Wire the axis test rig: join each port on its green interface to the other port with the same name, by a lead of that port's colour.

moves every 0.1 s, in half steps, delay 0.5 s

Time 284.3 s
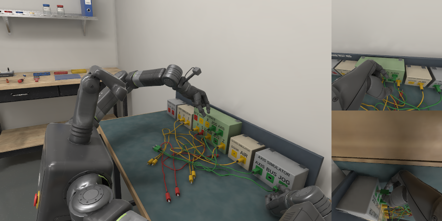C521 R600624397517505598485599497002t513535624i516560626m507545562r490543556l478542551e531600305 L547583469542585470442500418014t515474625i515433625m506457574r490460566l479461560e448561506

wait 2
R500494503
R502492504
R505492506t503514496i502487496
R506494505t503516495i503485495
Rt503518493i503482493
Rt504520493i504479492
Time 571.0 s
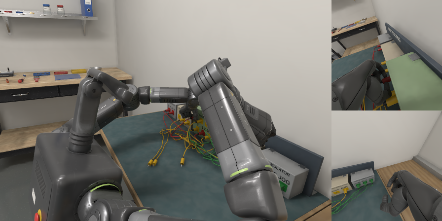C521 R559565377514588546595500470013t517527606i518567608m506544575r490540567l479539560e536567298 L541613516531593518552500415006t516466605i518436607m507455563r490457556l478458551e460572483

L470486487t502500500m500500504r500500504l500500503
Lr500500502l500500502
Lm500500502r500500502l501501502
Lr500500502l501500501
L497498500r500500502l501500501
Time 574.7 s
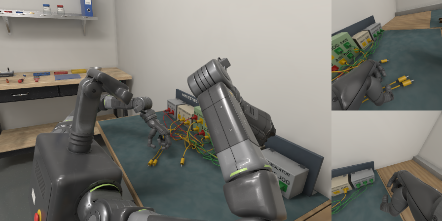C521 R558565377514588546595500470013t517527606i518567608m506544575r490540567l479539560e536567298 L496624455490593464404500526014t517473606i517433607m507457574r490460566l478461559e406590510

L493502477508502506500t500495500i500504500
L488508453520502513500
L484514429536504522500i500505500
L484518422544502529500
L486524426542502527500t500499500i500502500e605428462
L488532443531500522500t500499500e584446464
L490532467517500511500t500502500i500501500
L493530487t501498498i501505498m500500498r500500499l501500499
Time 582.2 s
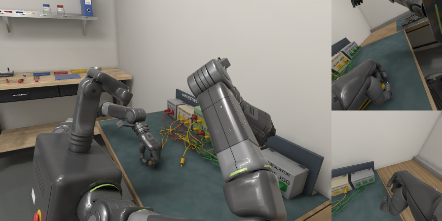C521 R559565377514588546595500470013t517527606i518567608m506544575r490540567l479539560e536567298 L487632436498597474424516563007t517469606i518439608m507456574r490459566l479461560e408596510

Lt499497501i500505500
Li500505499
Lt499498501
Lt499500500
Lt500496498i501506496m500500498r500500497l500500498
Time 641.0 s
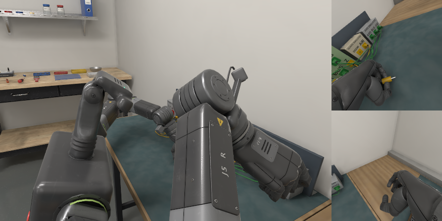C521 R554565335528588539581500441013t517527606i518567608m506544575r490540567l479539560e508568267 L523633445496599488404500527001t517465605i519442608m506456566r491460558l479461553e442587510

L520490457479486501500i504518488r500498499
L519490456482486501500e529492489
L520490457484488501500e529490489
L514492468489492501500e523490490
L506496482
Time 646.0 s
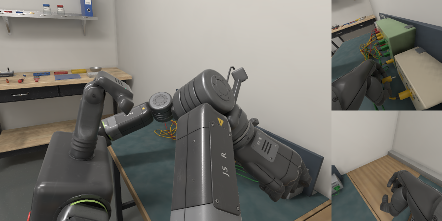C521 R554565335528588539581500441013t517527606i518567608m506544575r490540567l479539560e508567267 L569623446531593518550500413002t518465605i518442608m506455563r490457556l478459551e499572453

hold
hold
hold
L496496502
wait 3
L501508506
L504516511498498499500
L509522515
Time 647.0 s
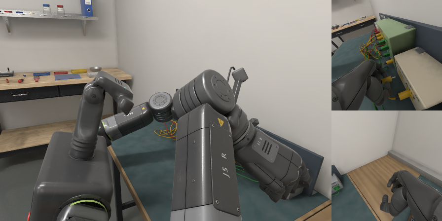C521 R554565335528588539581500441013t517527606i518567608m506544575r490540567l479539560e508567267 L569623447531593519550501413002t518465605i518442608m506455563r490457556l478459551e499572453

L509518515
L508510509
L507502508t503483492i504518487
L510498507
L511498509t502481490i504519488
L508498506501500498500
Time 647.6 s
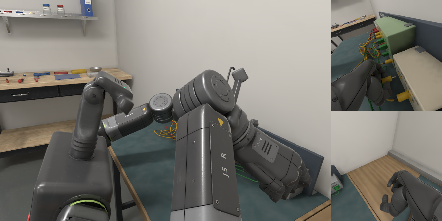C521 R554565335528588539581500441013t517527606i518567608m506544575r490540567l479539560e508567267 L571626448532593518551500414002t518465605i518442608m506455563r490457556l478459551e499574453

hold
hold
hold
hold
hold
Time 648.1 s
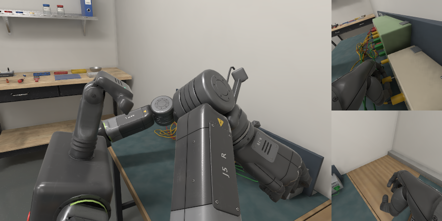C521 R554565335528588539581500441013t517527606i518567608m506544575r490540567l479539560e508567267 L573628450531593518551500414002t517465605i519442608m506455563r490457556l478459551e501576452

hold
L503498502500498500500t504478486i505523484
L509498502500496500500t504477485i505524483
L512500501e511520483
L512500501e510522487
L513500503e509522489
L515498504e508516486
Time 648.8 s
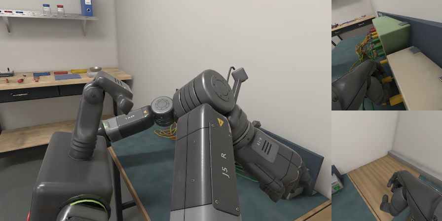C521 R554565335528588539581500441013t517527606i518567608m506544575r490540567l479539560e508567267 L574628450532593519551500414001t517465605i519442608m506455563r490457556l478459551e501576452

L516500502e508518486
L516500502e508518486
hold
L513500503
hold
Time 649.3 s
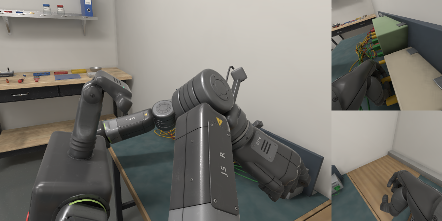C521 R554565335528588539581500441013t517527606i518567608m506544575r490540567l479539560e508567267 L576628451531593520553500415001t517464605i518442608m506455563r490457556l478459551e502580449

hold
hold
Li506526481
hold
hold
L502498504
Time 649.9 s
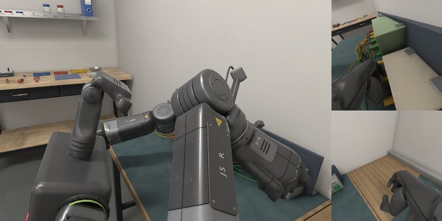C521 R554565335528588539581500441013t517527606i518567608m506544575r490540567l479539560e509568267 L577628451531593520553500415000t515463604i518441608m506455563r490457556l478459551e503582448

L496496505t506480489
L496496505t505486493i504520486m500501502r500501502l500501501e496506512
L496496505t503498500i501507495m500500506r500501504l501502505e504512505
L498496503t503507504i500496498m500501510r500504507e503514502
Lt502508503i499494498m500501508r500502507l500501504e503510500
L497498500t503509503m500500506r500501505
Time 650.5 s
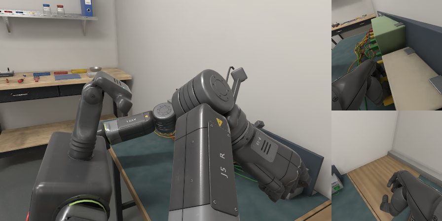C521 R554565335528588539581500441013t517527606i518567608m506544575r490540567l479539560e509568267 L577628451532593519552500415000t515462603i518440609m506455563r490457556l478459551e503582449

L498500499t503508502r500499503l500500502
L494488495t503508502i500500501m499499504r500500502
L486476489t502510502i500498501m499500504l501500502
L469464478t501510501e488466509
L454460472m500500499l500500502e480450513
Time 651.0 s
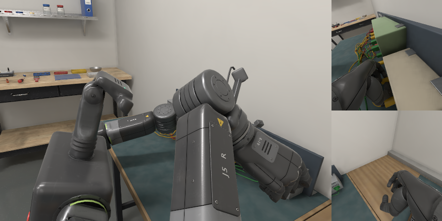C521 R554565335528588539581500441013t517527606i518567608m506544575r490540567l479539560e509567267 L577627452532593520552500415005t516467605i518436607m507457571r490460564l478461556e503584451

L447464474t499500500l500500501e476446514
L452474481t499496499e482454507
L470486490t499495499
hold
hold
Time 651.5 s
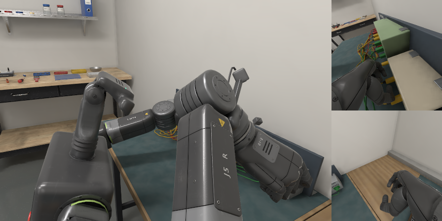C521 R555566335528588539581500441013t517527606i518567608m506544575r490540567l479539560e509568267 L573623449532593519552500414018t519478607i518433608m506457576r490460566l479461559e502581453

hold
hold
hold
hold
hold
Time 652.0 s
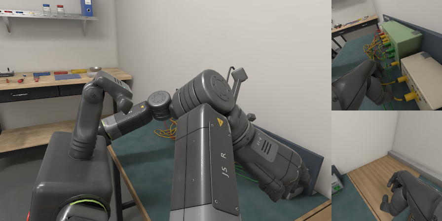C521 R554565335528588539581500441013t517527606i518567608m506544575r490540567l479539560e508567267 L566619445532593520552500415014t518474606i518433608m506456574r490460566l479461560e498572455

L497484488e501486483
L500472470497502500500e498472463
L510464442489508494500e498476463
L520474425480516490500e508504476
L529486416470524487500
L534498420465528486500
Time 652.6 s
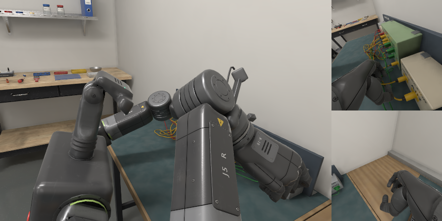C521 R554565335528588539581500441013t517527606i518567608m506544575r490540567l479539560e508567267 L566619445532593520552500415014t518473606i518433608m506456574r490460566l479461560e498572455

L533502424467526487500
L527502435473520489500
L522502449480514493500
L515502464488510496500
L507500480
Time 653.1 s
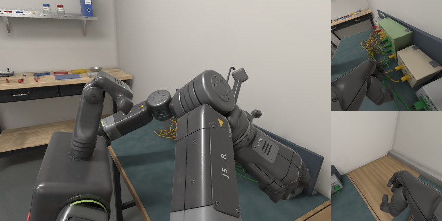C521 R554565334528588539581500441013t517527606i518567608m506544575r490540567l479539560e508567267 L569613431537593506544488411014t518473606i518433608m506456574r490460566l479461560e499569449

L502498494
L499498502498500499500
hold
hold
hold
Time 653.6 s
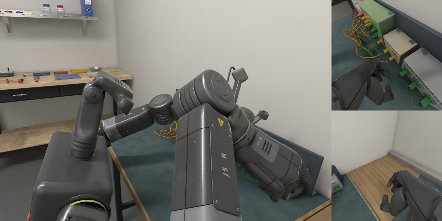C521 R554565335528588539581500441013t517527606i518567608m506544575r490540567l479539560e508567267 L576614416543588481529467410014t518473606i518433608m506456574r490460566l479461560e500572447

hold
L476484504t499506500i499494499
L454468510t498512502i498488501e482474534
L430452535503504500500t497516509i498484509e464460563
L418444558506508499500t498515514i498483517e442440579
L406442579510514500500t500512515i500491514e428438591
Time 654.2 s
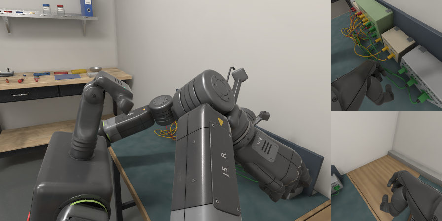C521 R554565335528588539581500441013t517527606i518567608m506544575r490540567l479539560e508567267 L577614414543588479527465410014t518473606i518433608m506456574r490460566l479461560e501573446

L406438586511516499500t501508509i500497507e408424583
L404438588514520498500t501503504i500499502e393424577
L403438590515522497500t500501501e387438574
L402438588517524498500i500499500e392466578
L403440590517522498500t499500500e395486578
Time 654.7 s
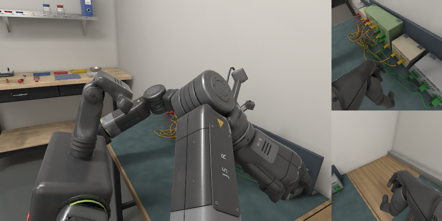C521 R554566335528588539581500441013t517527606i518567608m506544575r490540567l479539560e508567267 L566607419543588480525467409039t515489615i515414619m506456574r490460566l479461560e494565457

L405438591518524496500
L404440588516524495500
L404438588516524492500
L404440588515522494500
L404440588515520494500
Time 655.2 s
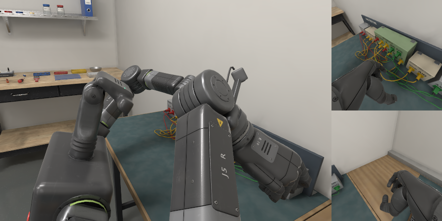C521 R554565335528588539581500441013t517527606i518567608m506544575r490540567l479539560e508568267 L541591443542589483506479402049t516497625i515409626m506456574r490460566l479461560e469550478

L411444583512518494500
L421450573509514495500e431554537
L431456563508510496500e447550530
L448466548506508499500e465536519
L462474533504504498500e476524512
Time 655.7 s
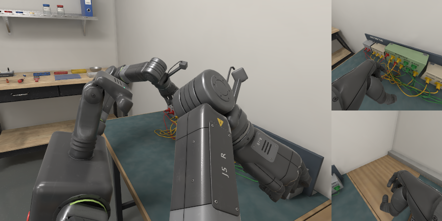C521 R554565335528588539581500441013t517527606i518567608m506544575r490540567l479539560e508568267 L521578462544589486487491401049t515497625i515409626m506456574r490460566l479461560e442554496

L479486517e490514507
L491494505
hold
L498498499500500500500
hold
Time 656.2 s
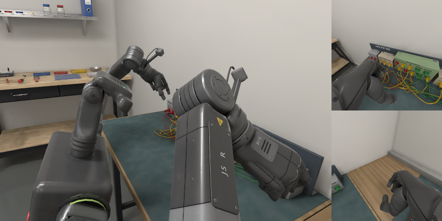C521 R554565335528588539581500441013t517527606i518567608m506544575r490540567l479539560e509568267 L502566481546588488475500403049t515497625i515409626m506456574r490460566l479461560e424566505

hold
hold
hold
hold
hold
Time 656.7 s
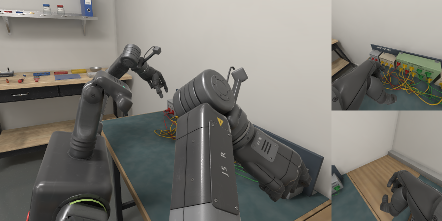C521 R554565335528588539581500441013t517527606i518567608m506544575r490540567l479539560e508567267 L501565482547588488475500403049t515497625i515409626m506456574r490460566l479461560e423568506

hold
hold
hold
hold
hold
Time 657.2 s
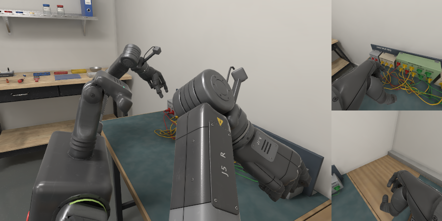C521 R554565335528588539581500441013t517527606i518567608m506544575r490540567l479539560e508567267 L501565482547588488475500403049t515497625i515409626m506456574r490460566l479461560e423568506

done
